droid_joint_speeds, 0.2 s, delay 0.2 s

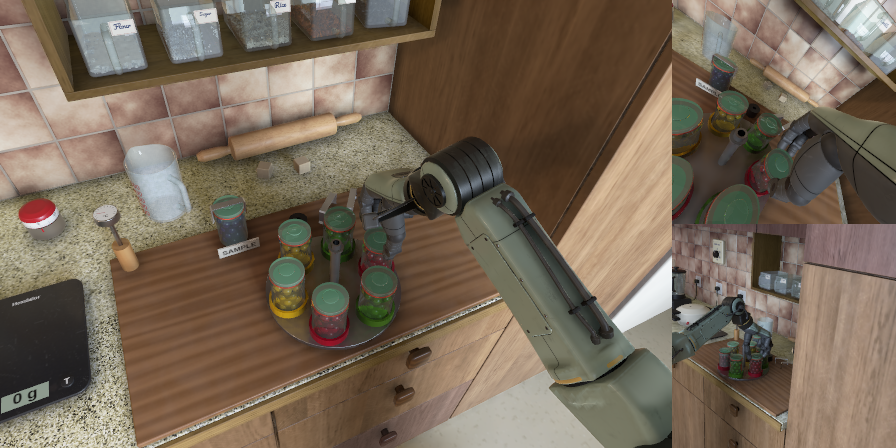R joints -3 -3 116 -11 -77 16, 552 6 116, 1 -1 -100, 97 -24 1, 47, tips 19 23 148, 31 89 150, 8 89 150, -13 51 67. Torso joints 844. Base. Camera 185 336 654, 58 -38 -73, -51 -86 4

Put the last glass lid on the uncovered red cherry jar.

[0.01, 0.01, 0.03, 0.01, -0.03, -0.01, 0.57, -0.005, -0.006, 0.000, 0.001, 0.010, 0.000, 0.000, 0.010, 0.000, 0.000, 0.000, 0.000, 0.000, 0.000, 0.000, 0.00]
